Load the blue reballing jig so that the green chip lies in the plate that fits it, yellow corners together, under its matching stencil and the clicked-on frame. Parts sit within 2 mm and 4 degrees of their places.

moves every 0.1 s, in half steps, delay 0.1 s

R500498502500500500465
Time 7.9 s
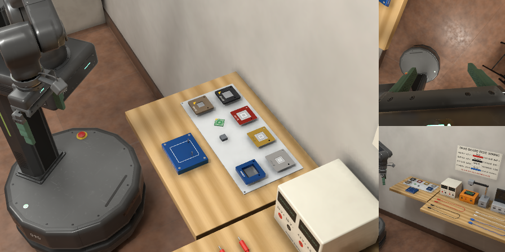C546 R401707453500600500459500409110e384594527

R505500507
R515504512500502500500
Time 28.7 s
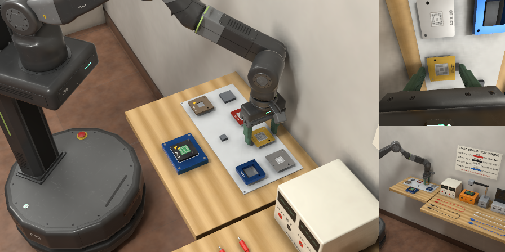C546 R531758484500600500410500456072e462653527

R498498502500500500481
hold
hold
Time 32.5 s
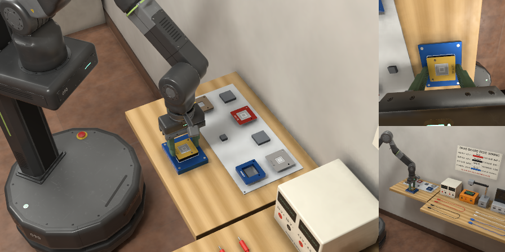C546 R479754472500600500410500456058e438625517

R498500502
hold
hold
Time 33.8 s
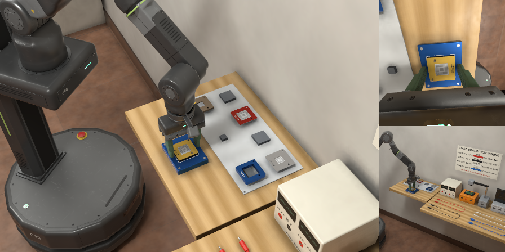C546 R478755472500600500410500456066e438626517

R525464488
R551466477500500500507
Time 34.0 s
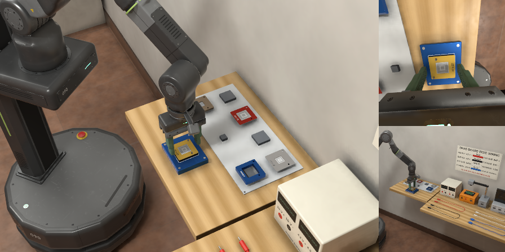C546 R481750471500600500410500456066e437624518

R578478466
R593492459
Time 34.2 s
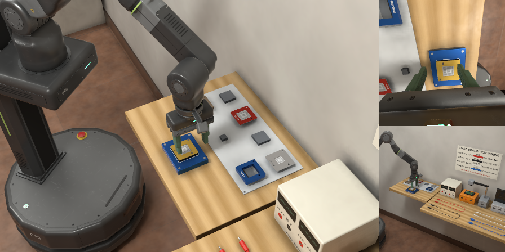C546 R486748469500600500410500456066e438625517

R599500456
R599500456
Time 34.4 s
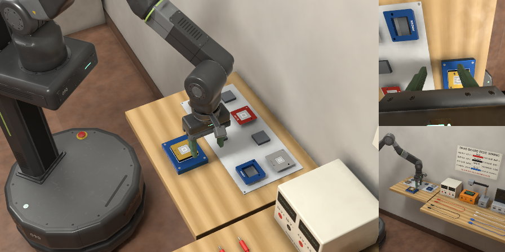C546 R500748463500600500410500456073e445635514

R595498457
R588502461
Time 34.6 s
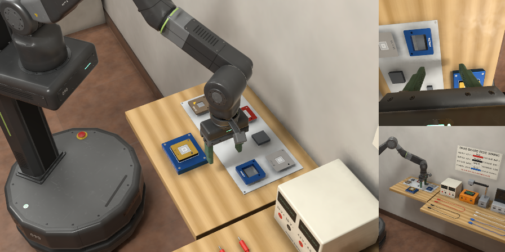C546 R508748459499600500410500456073e448639513

R569512469
R546524478
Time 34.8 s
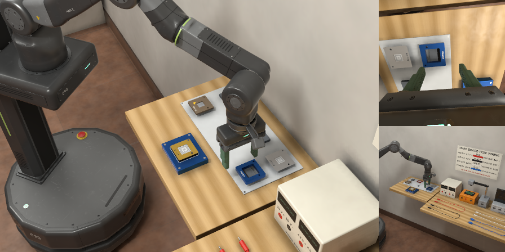C546 R517748455499600500410500456073e453649511

R523524490
R506520499
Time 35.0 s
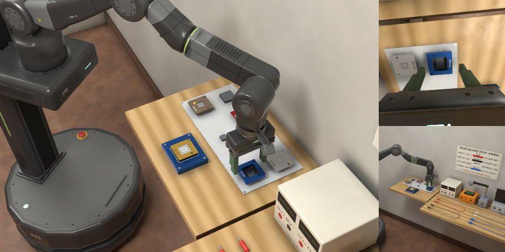C546 R521752453499600500410500456073e456658509

R500510500
hold
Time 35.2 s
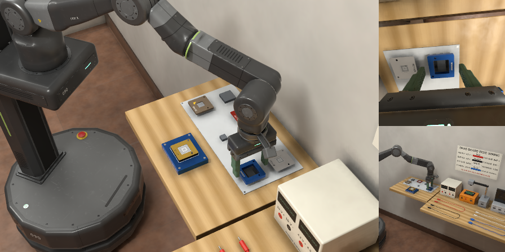C546 R521753453500600500410500456073e457659509

hold
hold
R500504502
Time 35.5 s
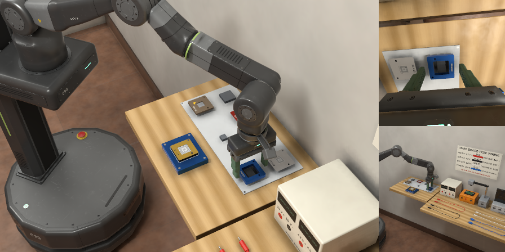C546 R521754453500600500410500456073e457659509

R500510502
R500514502
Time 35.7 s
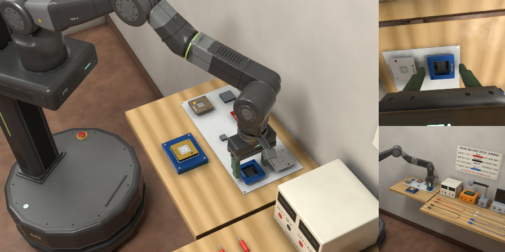C546 R521755453500600500410500456073e457660509

R500510502
hold
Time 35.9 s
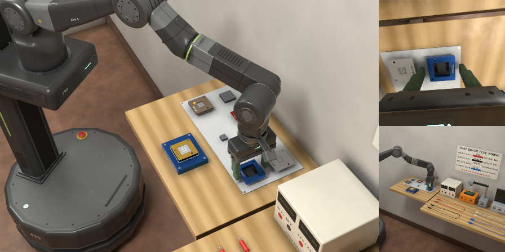C546 R521756453500600500410500456073e457661509

hold
R498498502500500500476
hold
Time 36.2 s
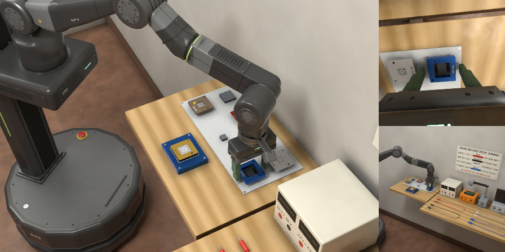C546 R522756453500600500410500456073e457661509

hold
hold
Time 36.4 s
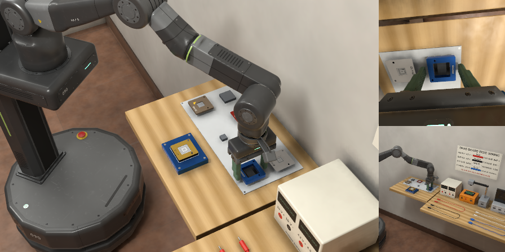C546 R521756453500600500410500456057e457661509

hold
hold
R500490502
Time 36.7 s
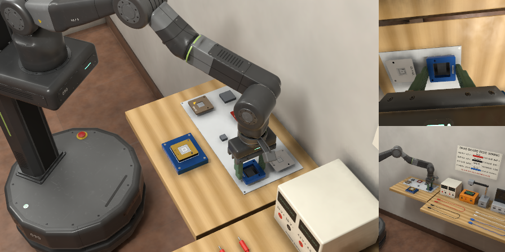C546 R521756453500600500410500456057e457661509

R498476502
R489458507
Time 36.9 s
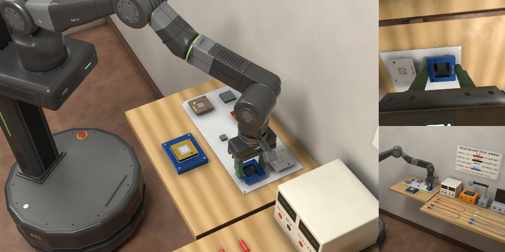C546 R522755453500600500410500456057e457660509

R475448512
R449458523
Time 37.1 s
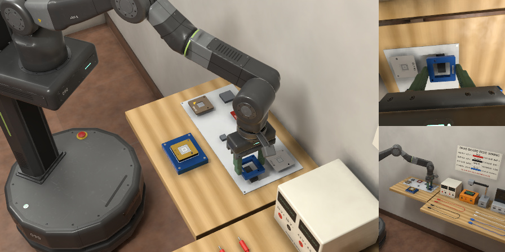C546 R520751454500600500410500456057e456658510

R426476533
R414488540
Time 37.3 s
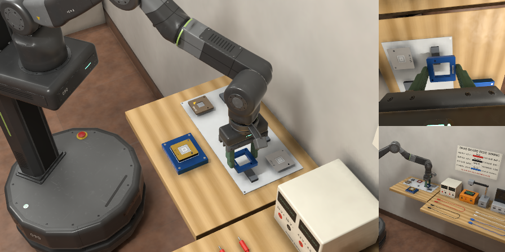C546 R512747457500600500410500456057e451645512

R409494541
R407498543
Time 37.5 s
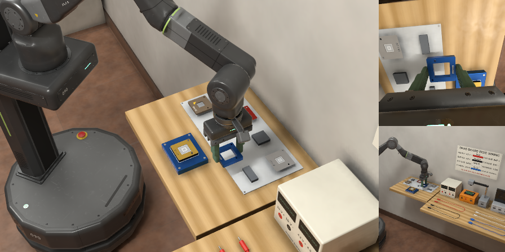C546 R505746460500600500410500456057e448640513

R409498543
R414498540
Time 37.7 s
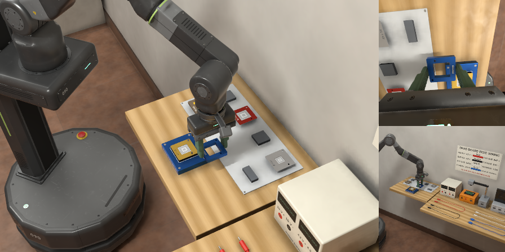C546 R495746465500600500410500456057e443632515

R422500534
R439508528
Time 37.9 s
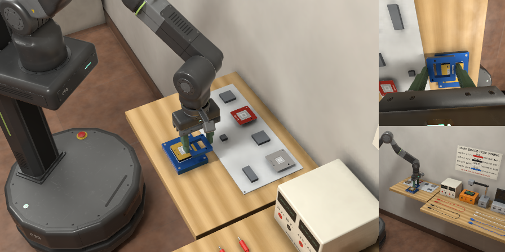C546 R486746469500600500410500456057e439626517

R458514522
R477516512
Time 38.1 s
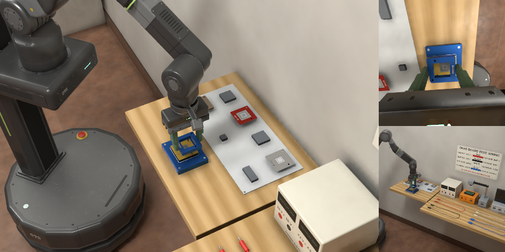C546 R480748471500600500410500456057e436623518

R491514505
R498508502
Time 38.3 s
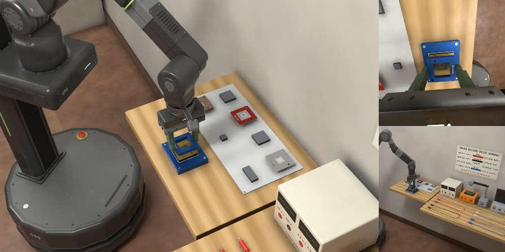C546 R478749472500600500410500456057e436622518

R500502500
hold
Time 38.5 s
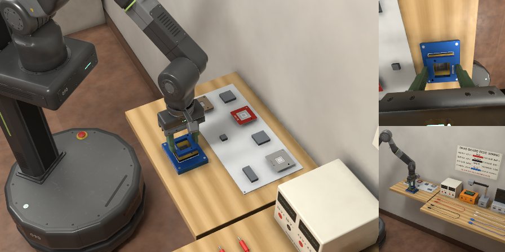C546 R479750472500600500410500456057e436623518

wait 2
R498500502
R498504502
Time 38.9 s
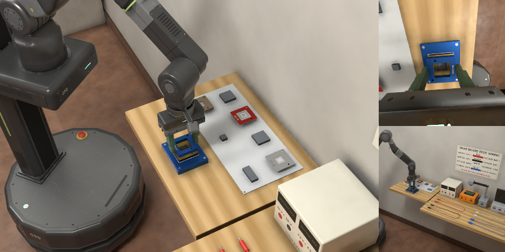C546 R479750472500600500410500456057e436623518

R500506502
R500506502
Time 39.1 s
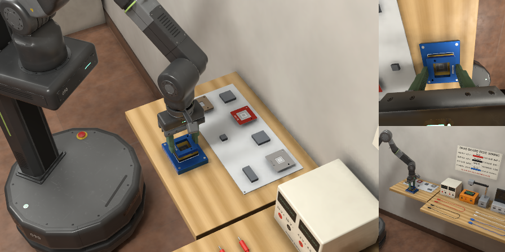C546 R478751472500600500410500456057e436623518

R500506502
R498508502
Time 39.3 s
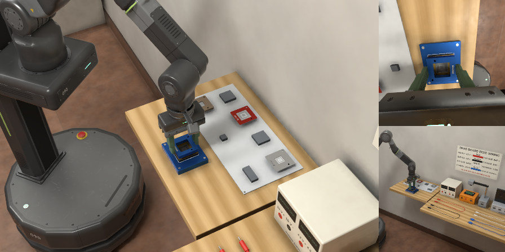C546 R479752472500600500410500456057e437624518

R498510502
R498508502
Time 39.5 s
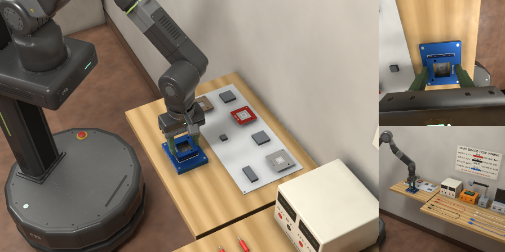C546 R479753472500600500410500456057e437624517

R498506502
hold
hold
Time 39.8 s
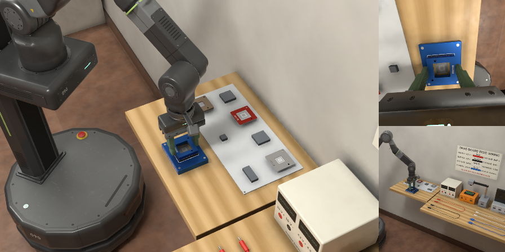C546 R479753472500600500410500456057e438625517

R498504502
R498502502
R498500500
R498496500
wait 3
R500496500500500500514
R500496500500500500509
hold
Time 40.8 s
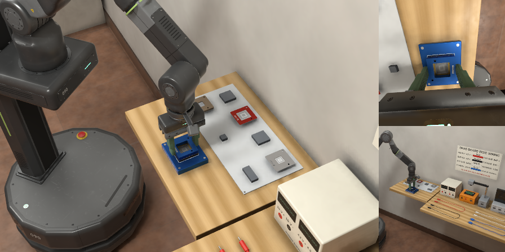C546 R479753472500600500410500456057e437625517

hold
R498498502
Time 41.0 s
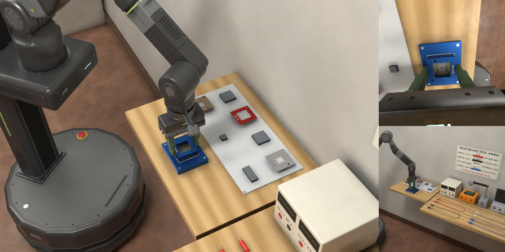C546 R479753472500600500410500456066e437625517

hold
hold
hold
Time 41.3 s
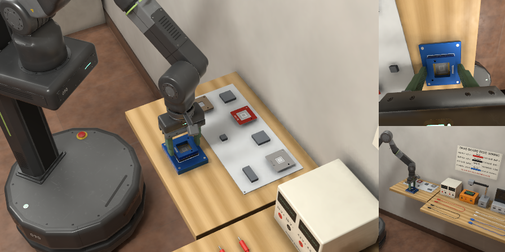C546 R479753472500600500410500456066e437625517

R498490502
R498478502500500500514
R500460500
